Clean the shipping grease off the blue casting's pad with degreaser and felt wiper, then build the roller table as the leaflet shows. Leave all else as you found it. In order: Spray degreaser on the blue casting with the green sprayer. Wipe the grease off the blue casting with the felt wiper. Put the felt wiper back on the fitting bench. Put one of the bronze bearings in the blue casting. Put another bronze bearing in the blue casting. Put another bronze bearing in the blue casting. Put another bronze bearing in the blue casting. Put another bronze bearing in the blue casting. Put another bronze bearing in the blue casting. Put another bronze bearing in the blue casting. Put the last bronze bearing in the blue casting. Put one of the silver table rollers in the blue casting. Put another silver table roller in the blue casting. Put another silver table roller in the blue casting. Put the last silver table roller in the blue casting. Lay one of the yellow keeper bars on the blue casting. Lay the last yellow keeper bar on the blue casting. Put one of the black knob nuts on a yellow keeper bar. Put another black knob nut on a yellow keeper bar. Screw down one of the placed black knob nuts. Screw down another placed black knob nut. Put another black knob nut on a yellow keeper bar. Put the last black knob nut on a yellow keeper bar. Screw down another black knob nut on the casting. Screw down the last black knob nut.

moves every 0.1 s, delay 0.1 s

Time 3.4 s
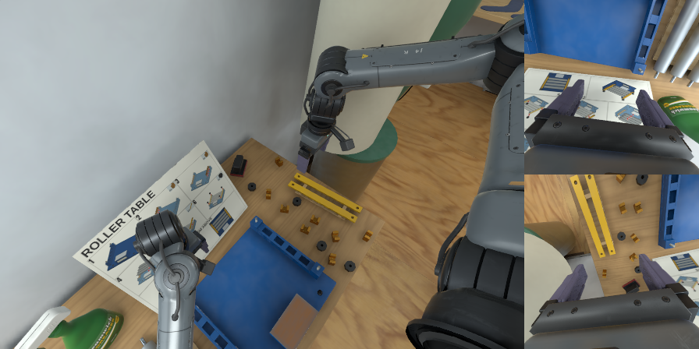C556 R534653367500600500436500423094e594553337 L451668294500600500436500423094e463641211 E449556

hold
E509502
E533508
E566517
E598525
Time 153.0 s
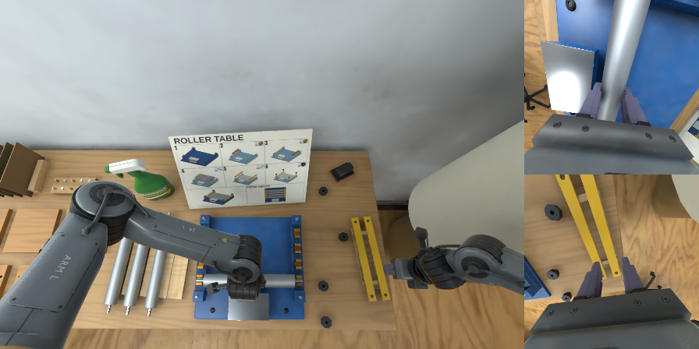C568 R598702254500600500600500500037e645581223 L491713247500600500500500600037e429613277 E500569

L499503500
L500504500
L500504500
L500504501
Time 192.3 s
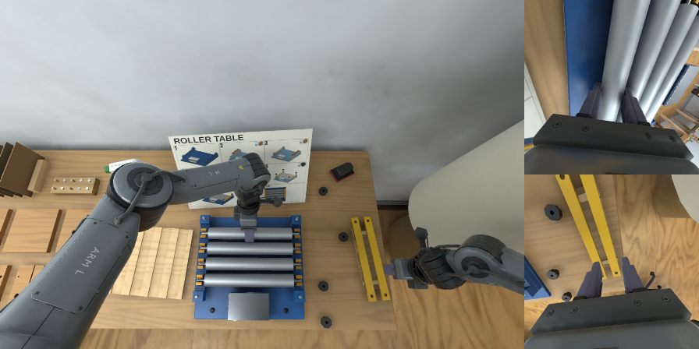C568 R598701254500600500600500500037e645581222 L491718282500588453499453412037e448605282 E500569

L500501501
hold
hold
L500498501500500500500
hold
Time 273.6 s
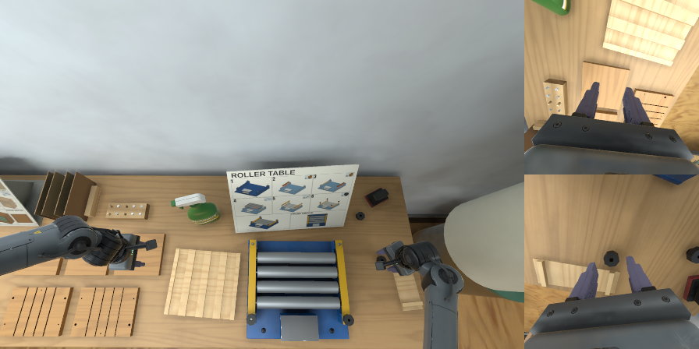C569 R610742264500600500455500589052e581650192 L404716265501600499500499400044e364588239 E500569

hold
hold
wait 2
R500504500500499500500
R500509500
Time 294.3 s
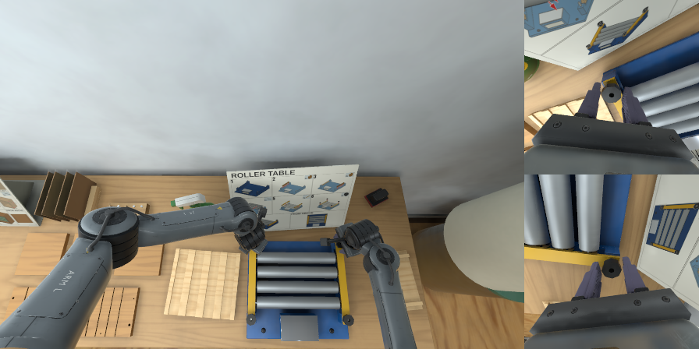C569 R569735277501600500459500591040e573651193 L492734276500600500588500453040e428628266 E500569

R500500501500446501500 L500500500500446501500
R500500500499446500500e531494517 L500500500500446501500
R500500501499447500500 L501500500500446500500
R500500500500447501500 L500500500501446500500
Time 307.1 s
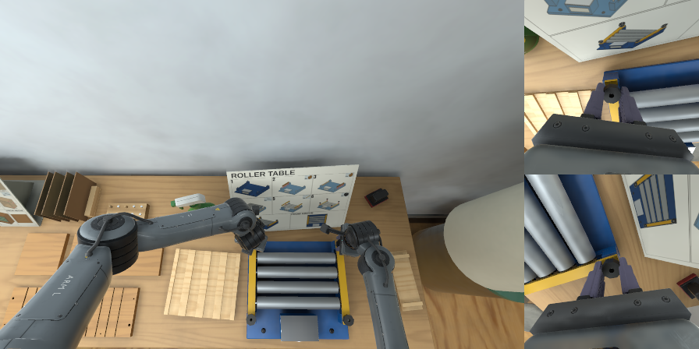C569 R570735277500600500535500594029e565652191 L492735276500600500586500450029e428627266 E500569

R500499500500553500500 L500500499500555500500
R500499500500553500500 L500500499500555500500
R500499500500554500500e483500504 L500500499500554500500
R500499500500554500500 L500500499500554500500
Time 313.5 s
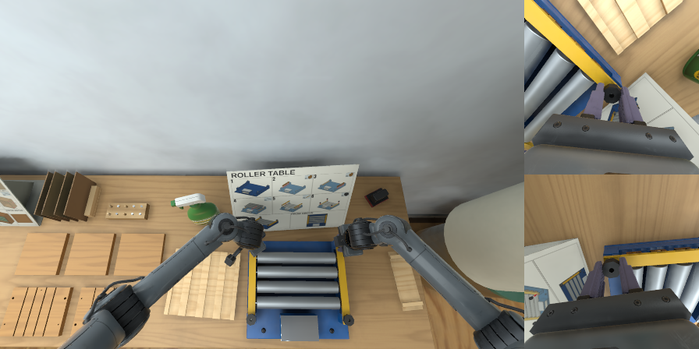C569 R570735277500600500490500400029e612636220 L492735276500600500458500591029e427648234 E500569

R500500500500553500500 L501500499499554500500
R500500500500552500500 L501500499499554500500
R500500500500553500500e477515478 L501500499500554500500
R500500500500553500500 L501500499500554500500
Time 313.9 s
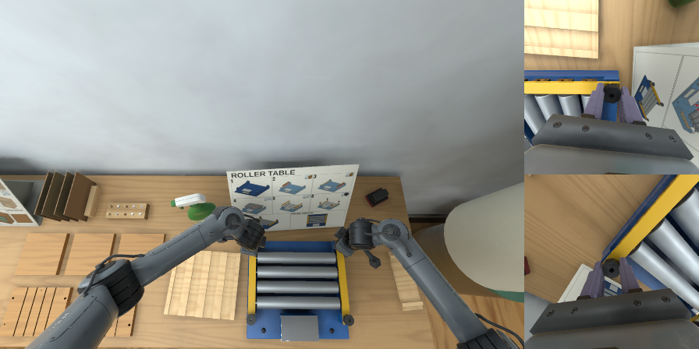C569 R570735277500600500428500431029e607640213 L492735276500600500528500596029e425643243 E500569

R500500500500552500500 L501500499500554500500
R500500500500552500500 L501500499500554500500
R500500500500553500500 L501500499500554500500
R500500500500553500500 L501500499500554500500
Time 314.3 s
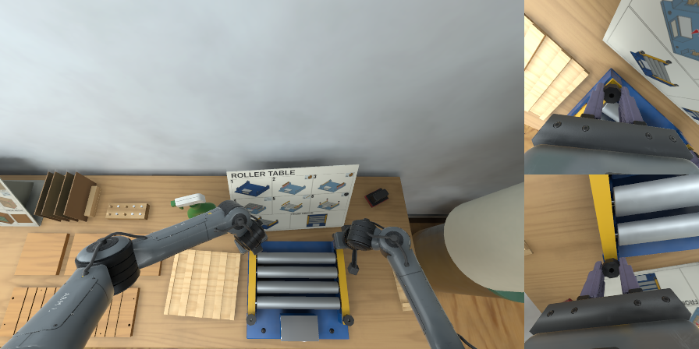C569 R570735277500600500400500504029e595647204 L492735276500600500590500545029e425637254 E500569

R500500500500553500500 L500500499500553500500
R500500500500552500500 L500500499500553500500
R500500500500552500500 L500500499500554501500
R500500500500553500500 L500500499500554500500
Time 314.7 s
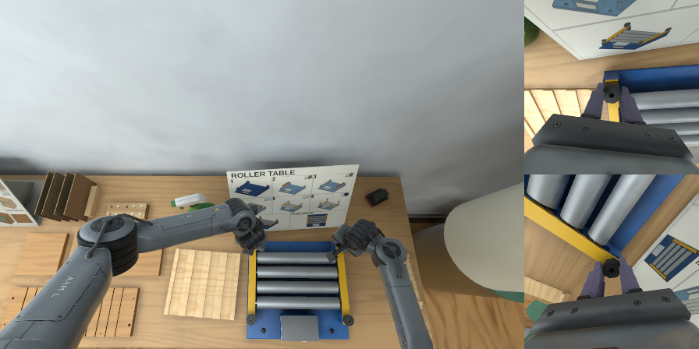C569 R570735277500600500441500581029e578651195 L492735276500600500589500455029e428628265 E500569

R500500500500553500500 L500500499500553500500
R500500500500553500500 L500500499500553500500
R500500500500552500500 L500500499500554500500
R500500500500552500500e481500499 L500500500500554500500
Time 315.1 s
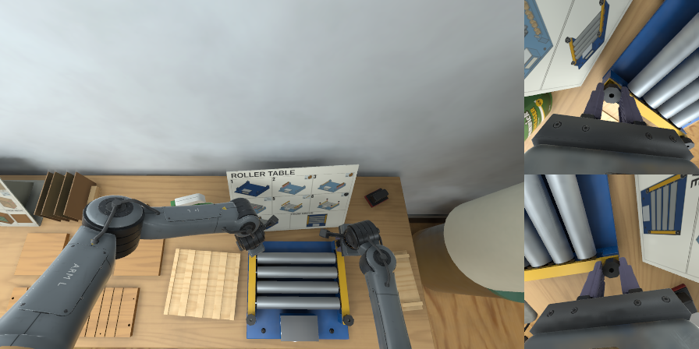C569 R570735277500600500509500600029e569651192 L492735276500600500538500408029e431622271 E500569

R500500500500552500500 L500500500500553500500
R500500500500553500500 L500500500501553500500
R500500500500553500500 L500500500501554500500e512487510
R500500500500552500500 L500500500500554500500
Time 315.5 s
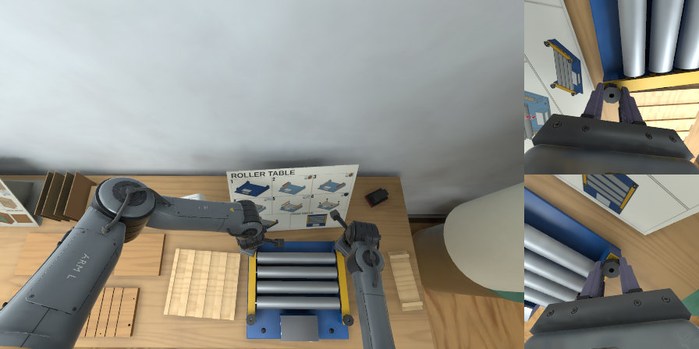C569 R570736277500600499578500563029e560652192 L492735276500600500458500409029e437615277 E500569

R500500500500552500500e482499506 L500500500500550500511
R500501500500552500500 L500500500501534500500
R500500500500549500511 L500500500501516500500
R500500500500533500500 L500500500500506500500
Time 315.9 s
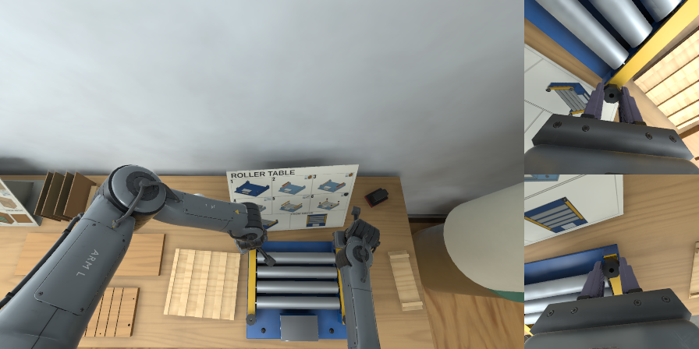C569 R570736277500600500599500488029e552651194 L492735276500600500413500450029e443609281 E500569

R500500500500516500500
hold
hold
hold
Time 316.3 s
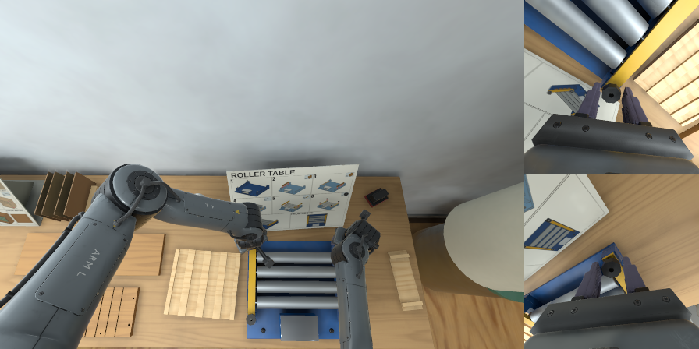C569 R570736277499600500594501465040e547651197 L492735276500600500412500453040e444608281 E500569

hold
R500500500500500500500
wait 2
R500500501500478500500 L500500500500477500500
R500500501500457500500 L500500500500454500500
R501501499500450500500 L500500500500446500500
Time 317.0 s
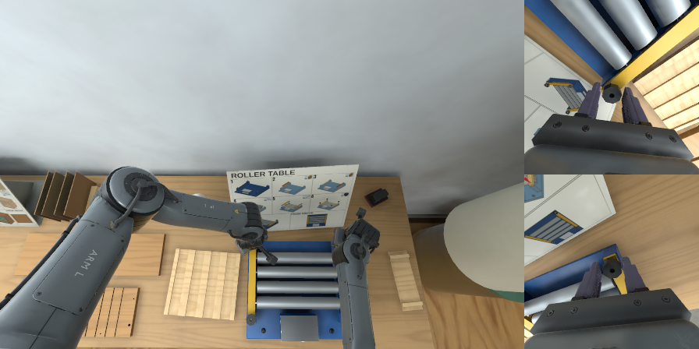C569 R570736277500600500599500488040e549651196 L492735276500600500426500433040e442610280 E500569

R500500499500449500500 L500500500500446500500
R500500500500450500500e519500491 L500500500500446500500e482521485
R500500500500450501500 L500501500500446500500
R500500500500450501500 L500501500501446500500
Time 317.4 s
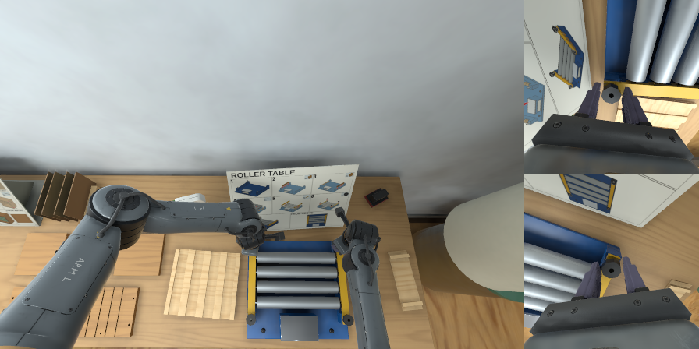C569 R570736277501600499580500561040e558652192 L492735276500600500499500400040e434618275 E500569

R499500500500450501500 L500500500501446500500
R500500500500450501500e520500500 L500500500500446500500
R500500500500450500500 L500500500500446500500
R501500500500450500500 L500500500500446500500
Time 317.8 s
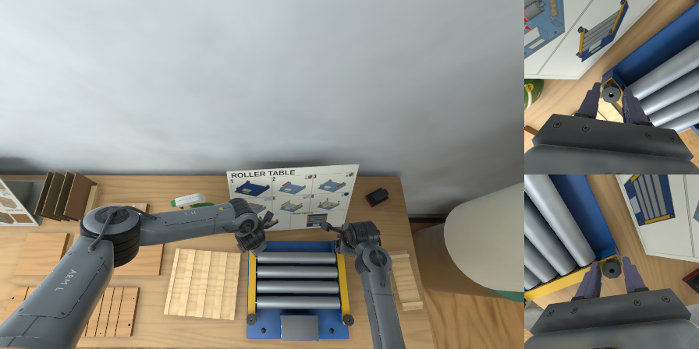C569 R570736277500600499514501599040e566652192 L492735276500600500573500432040e429626267 E500569

R499500500500450501500 L500500500500446500500
R500500501500450501500 L500500500500446500500
R501500501500450500500 L500500500500446500500
R500500501500450500500e528496512 L500501500500446500500
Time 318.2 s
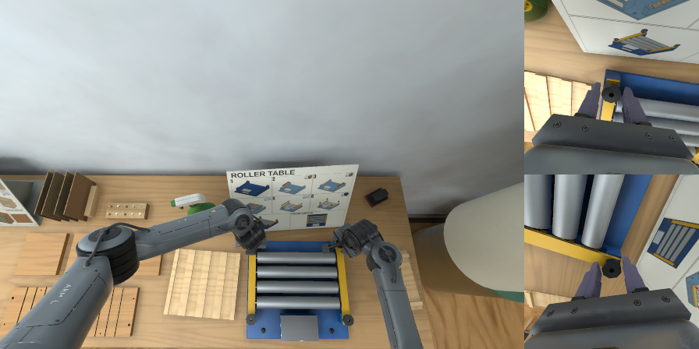C569 R570736277501600500433501574040e578651195 L492735276500600500598500519040e426635257 E500569

R500500500500450501500 L501501500500446500500
R500500500500450501500 L501500500500446500500
R499500500499450500500 L501500500500446500500
R500500500500450500500 L500500500500446501500
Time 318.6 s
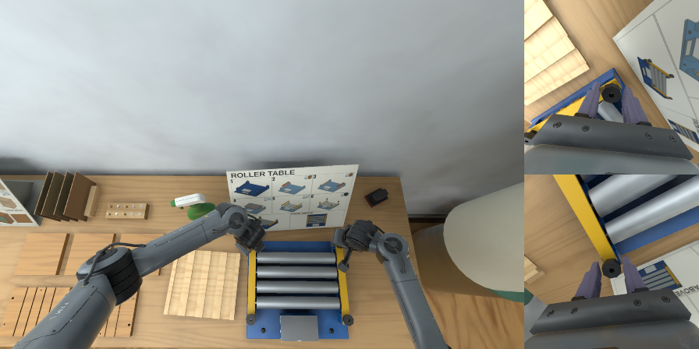C569 R569736277501600500400501506040e591648202 L492735276500600499552500585040e425642246 E500569

R500500500500450500500 L500500500500446501500
R501500499499450500500 L501500499500446500500
R500500501499450501500 L500500500501447500500
R500500501500450501500 L500500501501447500500
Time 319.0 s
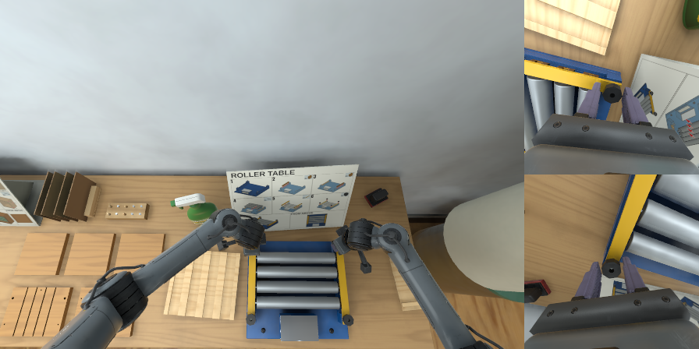C569 R570736277501600500419501442040e601644208 L492735276500600499482501598040e427646237 E500569

R500500500500450500500 L501500500500446500500
R499500500500450500500 L500500499500446500500
R500500500500450500500 L500500500500447500500
R500500500500450500500 L500500500500447500500
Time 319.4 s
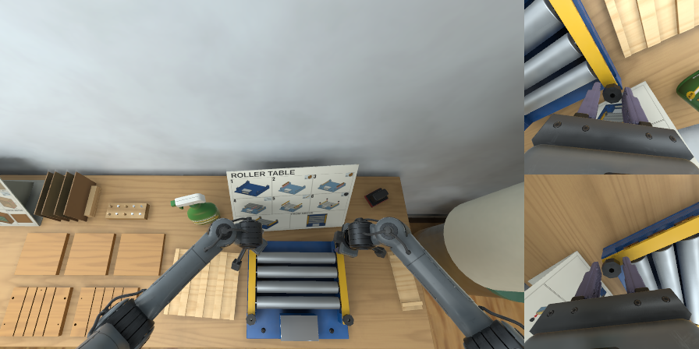C569 R570736277500600500482500402040e610638217 L492735276500600500415501553040e431651223 E500569

R500500500500453501480 L501500500501447500500
R500499500500468501500 L500500500501446501500
R500500500500484500500 L500500501500449501480
L500500500500466500500
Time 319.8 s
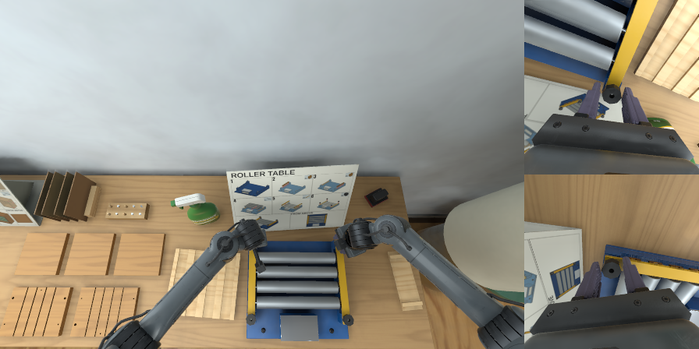C569 R570736277500600500539501408040e615633224 L492735276500600500403500474040e435653213 E500569

R500500500500499500500 L500500500501485500500
L500500500501495500500
hold
hold
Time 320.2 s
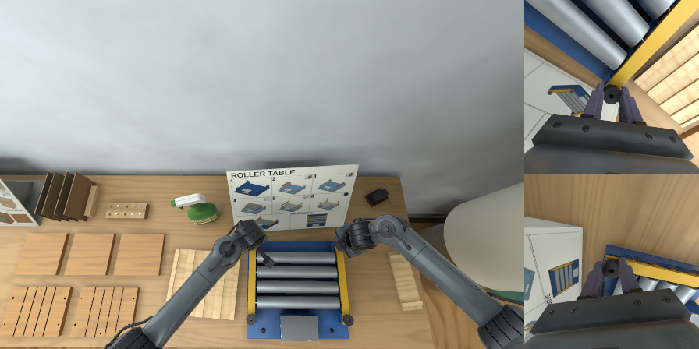C569 R570736277500600500542501409029e615633224 L492736276500600500412500452029e437653210 E500569

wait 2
L500500500500523500500
R500500500500504500500 L500500501500546500500
R499500500500523500500 L500500501500553500500e489498521
R499500500500544500500 L501500501500553500500
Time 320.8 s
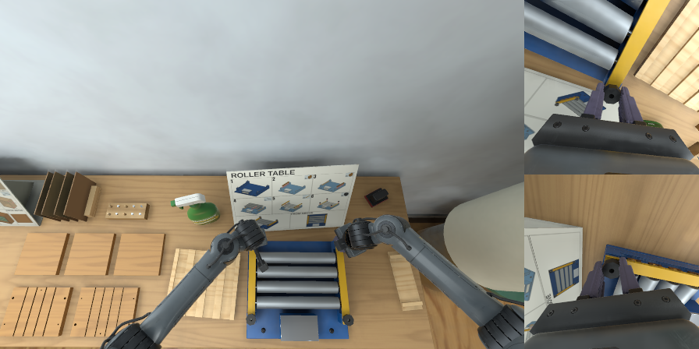C569 R570736277500600501540501408029e615633224 L492736276500600500401500484029e435653213 E500569

R499500500500552500500 L501500501500554500500
R500500500500554500500 L501500501500554500500
R500500500500555500500 L501500500500554500500
R500500500500555500500 L502500500500554500500e491490533
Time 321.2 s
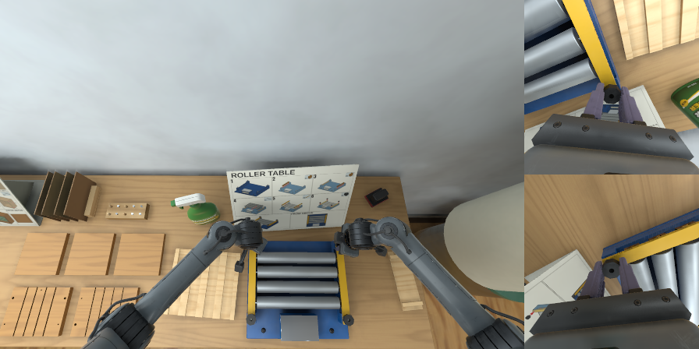C569 R570736277500600500458500409029e608640215 L492735276500600500426500568029e430650226 E500569

R500500501500554500500 L502500500500554500500
R500500501500554500500 L502500500500554500500
R500500501500555500500 L502500500500554500500
R500500501500555500500 L502500499500554500500
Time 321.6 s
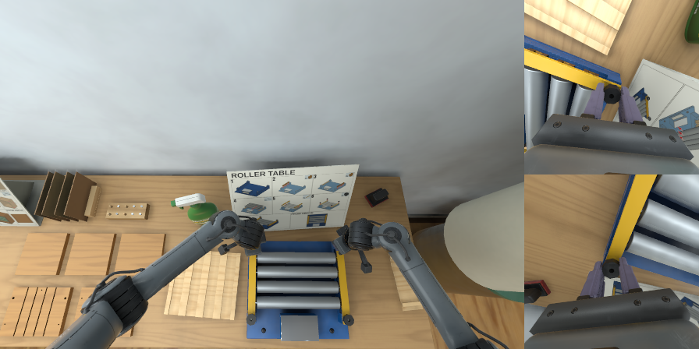C569 R570736277500600500405500469029e597646206 L492736276500600500499500600029e426645240 E500569

R500500501500555500500 L502500499500554500500
R500500501500555500500 L502500499499554500500
R500500501500554500500 L502500499499554500500
R500500501500554500500 L501500499500554500500
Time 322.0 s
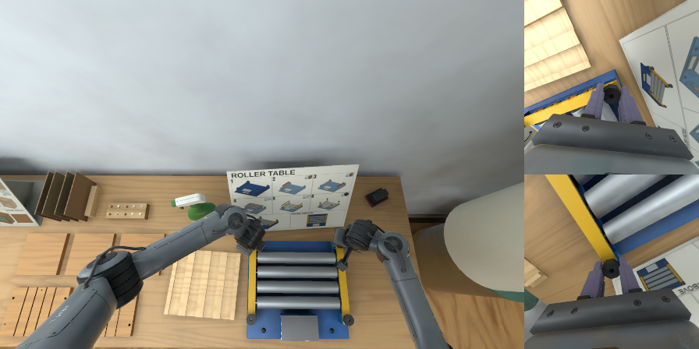C569 R570736277500600500413500550029e583650197 L492736277500600500572500569029e425639251 E500569

R500500501500555500500 L501500498500554500500
R500500500500555500500 L501500498500553500500
R500500500500555500500 L501500498500553500500
R500500500500555500500 L501500498500553500500
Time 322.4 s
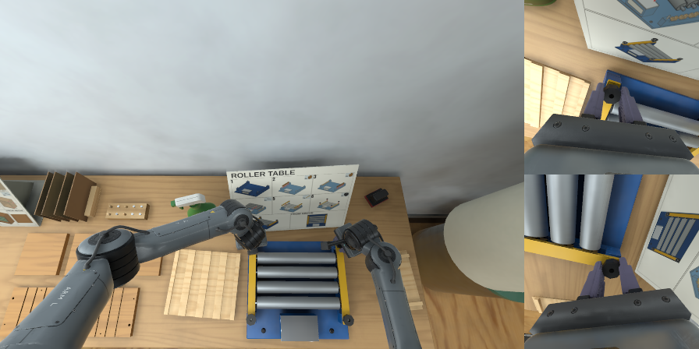C569 R570736277500600500478501598029e570651192 L492736277500600500600500495029e427632261 E500569

R500500500500555500500 L500500498500553500500
R500500500500554500500e481501499 L500500499500553500500
R500500500500554500500 L500500499500553501500
R500500500500555500500 L500500499500553501500
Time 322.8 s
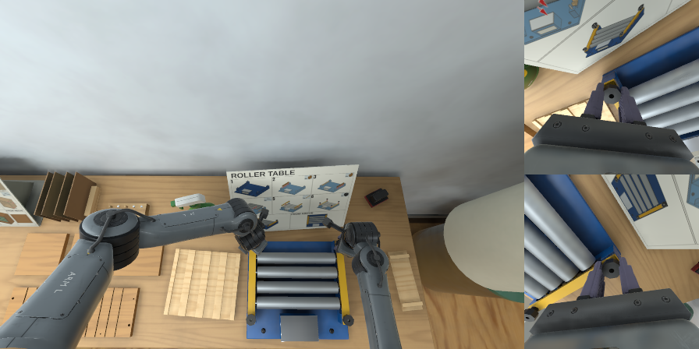C569 R570736277500600499548501588029e563652191 L492736277500600500572500431029e429627267 E500569

R500500500500555500500 L499500499500553500500
R500500500500551500500 L499500499500550500500
R500500500500532500500 L499500499500532500500
R500500500500512500500
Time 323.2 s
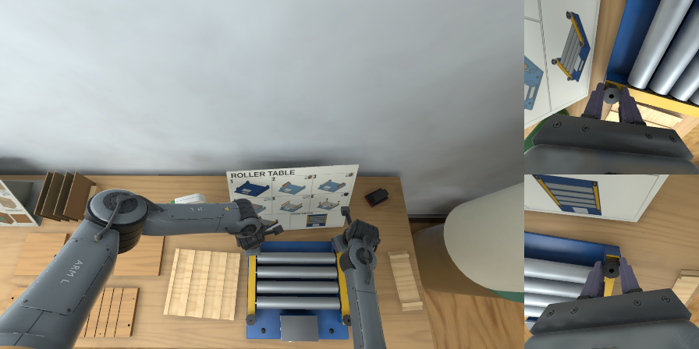C569 R570736277500600499598500521029e553651194 L492736276500600500498500400029e434619274 E500569

L499500500
hold
R500500500500503500515 L499500500500503501515
Re502499498
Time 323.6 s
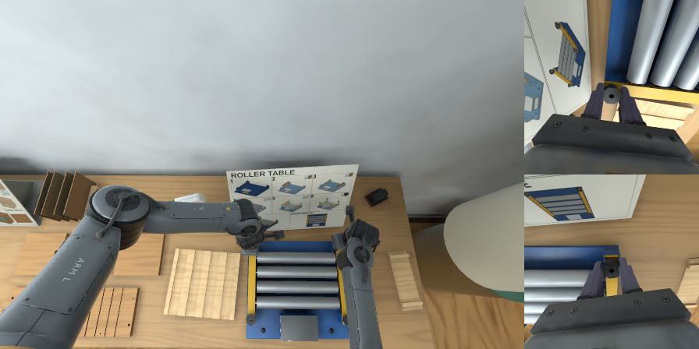C569 R570736277500600500598500518029e553651194 L492736276500600500494500400029e434618275 E500569

L499500500500502500500
hold
hold
hold
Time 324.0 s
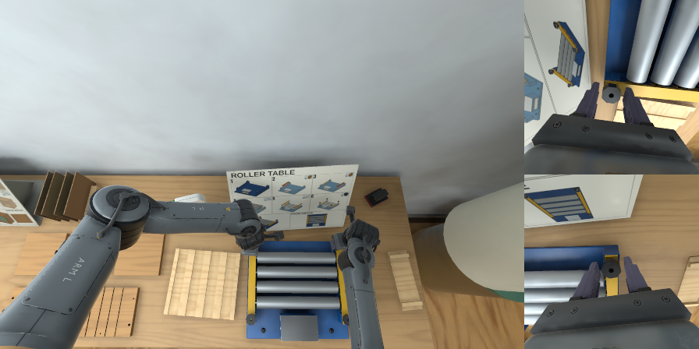C569 R569736277500600499599500516044e554651194 L492736276500600500493500400044e434618275 E500569

R500498500 L501498500
R500491500 L500491500
R500482500 L500482500
R503468498 L498468498
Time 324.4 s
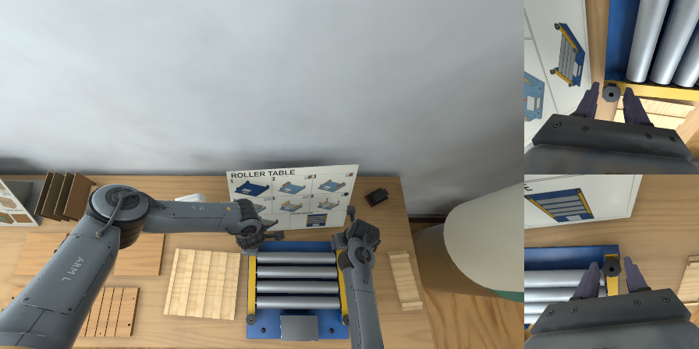C569 R570733277500600500599500516044e555651192 L492733276500600500492500400044e433616276 E500569

R507457495500500500540 L494457495500500500540
R515456487500500500540 L485456488500500500540
R524460479500500500540 L475461479500500501540
R530466473500500500540 L469467473500500501540
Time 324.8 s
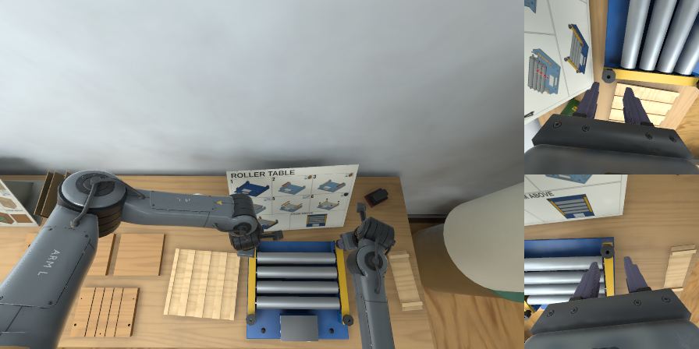C569 R574715273500600500599500516054e560650184 L487715272500600501492501400049e422607279 E500569

R531472473500500500533 L469472473500500500538
R524480479 L475480480
R515487487499500500500 L484488487
R508494494 L493494494
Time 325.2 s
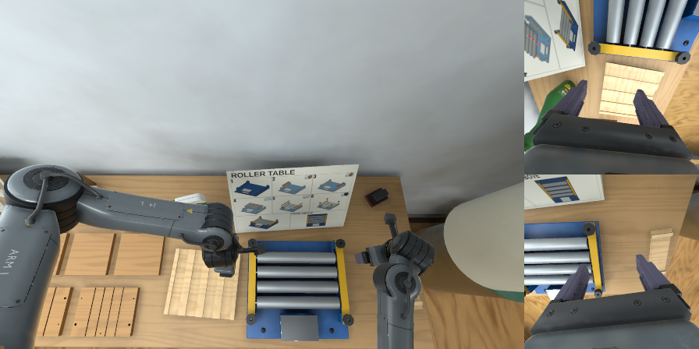C569 R586704263500600500599500516085e558648178 L476704262500600501492501400089e410603278 E500569

R504498498
hold
R500500500
hold
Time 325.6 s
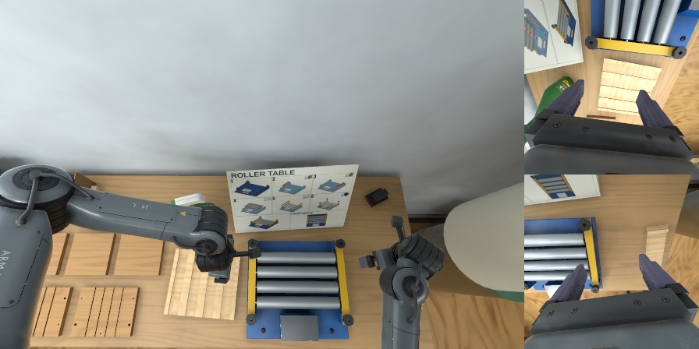C569 R587703262500600500599500516094e558648178 L475703261500600501492501400094e410603278 E500569

hold
hold
hold
hold
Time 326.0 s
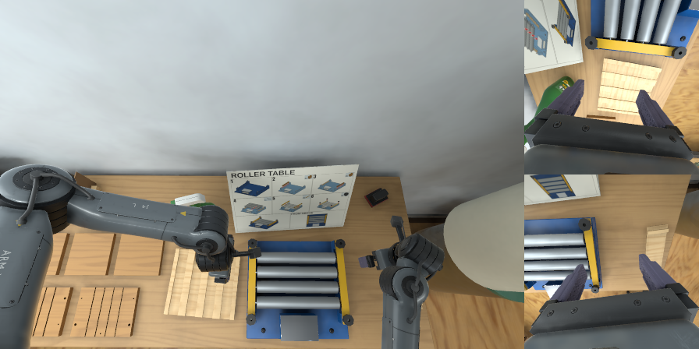C569 R587703262500600500599500516094e558648178 L475703261500600501492501400094e410603278 E500569

hold
hold
hold
hold
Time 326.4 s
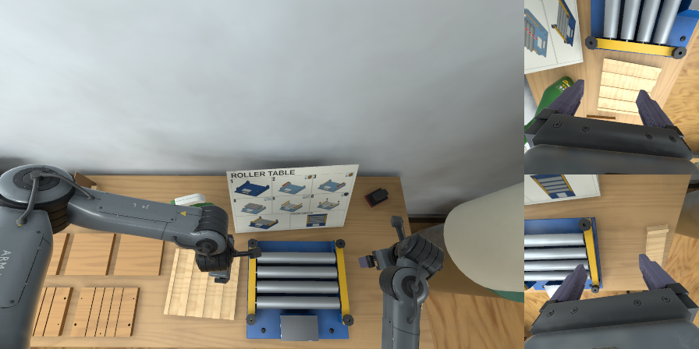C569 R587703262500600500599500516094e558648178 L475703261500600501492501400094e410603278 E500569

done
